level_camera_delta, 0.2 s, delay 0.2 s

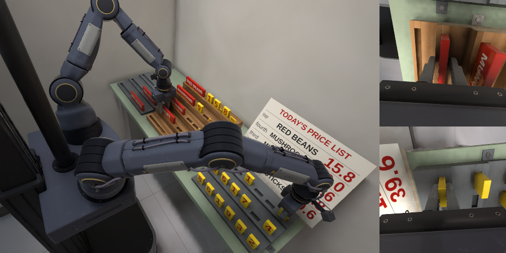R 384 699 352, 0 100 0, -82 0 -57, 11. L -77 681 867, -1 100 0, 82 1 57, 27. Base. Camera 737, 5 67 74, 100 -8 0

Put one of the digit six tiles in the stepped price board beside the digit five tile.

R478445535500500500489 L468494548 B500500500
